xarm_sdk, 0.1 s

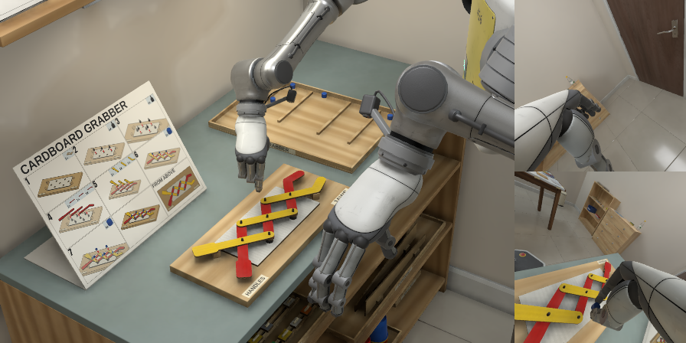R 524 -182 103, 0 0 -100, 0 100 0, 3, tips 16 35 134, 17 63 136, 7 47 72, -11 45 64. L 325 507 480, 0 0 -100, -64 -76 0, 104, tips 9 10 133, 25 -112 135, 6 -113 135, -11 -113 131. Base. Camera 345 1254 1159, 10 -81 -58, -99 -10 -4
right.set_servo_cartesian([523.6, -182.4, 102.5, -179.9, -0.1, -179.7])
right.set_gripper_position(27)
right.move_thumb(16.0, 35.4, 134.4)
right.move_index(17.3, 62.5, 136.2)
right.move_middle(7.3, 47.3, 72.3)
right.move_ring(-11.1, 44.7, 64.5)
left.set_servo_cartesian([325.4, 506.8, 479.8, 179.7, -0.1, -40.1])
left.set_gripper_position(850)
left.move_thumb(8.8, 9.9, 133.1)
left.move_index(24.9, -112.5, 134.8)
left.move_middle(6.5, -112.6, 135.3)
left.move_ring(-11.4, -113.1, 131.3)
base.move(0.0, 0.0, 0.0)

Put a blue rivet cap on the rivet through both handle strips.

right.set_servo_cartesian([534.0, -128.6, 102.8, -179.9, -0.2, -174.8])
right.set_gripper_position(0)
right.move_thumb(17.1, 41.0, 133.2)
right.move_index(17.9, 56.7, 134.3)
right.move_middle(7.2, 47.4, 71.8)
right.move_ring(-11.1, 44.7, 63.7)
left.set_servo_cartesian([325.3, 506.8, 479.7, 179.7, -0.1, -40.1])
